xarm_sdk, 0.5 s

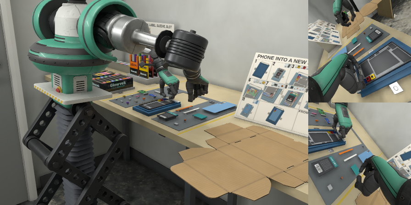R 390 -231 95, 1 0 -100, 90 43 1, 2, tips 17 34 107, 18 60 108, 6 43 75, -10 40 66, -21 39 60. L 463 8 33, 1 0 -100, -3 100 0, 12, tips 18 -28 107, 18 -66 108, 6 -43 74, -10 -41 64, -21 -39 58. Base. Camera -534 -1125 522, 59 74 -32, 78 -63 -1
right.set_servo_cartesian([389.6, -231.4, 94.9, 179.2, 0.1, 115.8])
right.set_gripper_position(22)
right.move_thumb(17.4, 34.1, 106.5)
right.move_index(18.3, 59.8, 108.0)
right.move_middle(6.1, 43.4, 74.6)
right.move_ring(-9.9, 40.4, 66.2)
right.move_little(-20.9, 39.4, 59.7)
left.set_servo_cartesian([462.5, 7.6, 33.1, 180.0, 0.5, -178.5])
left.set_gripper_position(105)
left.move_thumb(17.7, -27.7, 106.7)
left.move_index(17.7, -65.9, 108.3)
left.move_middle(6.1, -43.4, 73.7)
left.move_ring(-10.3, -40.9, 64.0)
left.move_little(-21.3, -38.9, 58.4)
base.move(0.0, 0.0, 0.0)

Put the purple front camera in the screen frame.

right.set_servo_cartesian([389.3, -231.2, 95.1, 179.2, 0.2, 115.7])
right.set_gripper_position(26)
right.move_thumb(17.3, 33.4, 106.6)
right.move_index(18.0, 59.3, 108.0)
right.move_middle(6.0, 43.8, 74.4)
right.move_ring(-9.2, 40.4, 66.2)
right.move_little(-20.6, 39.4, 59.8)
left.set_servo_cartesian([379.9, 75.9, 50.4, 180.0, 0.5, -178.1])
left.set_gripper_position(30)
left.move_thumb(17.7, -34.0, 106.8)
left.move_index(17.7, -60.4, 108.3)
left.move_middle(6.1, -43.2, 74.8)
left.move_ring(-10.3, -39.9, 65.6)
left.move_little(-21.0, -38.8, 58.6)
base.move(0.1, 0.0, 0.0)
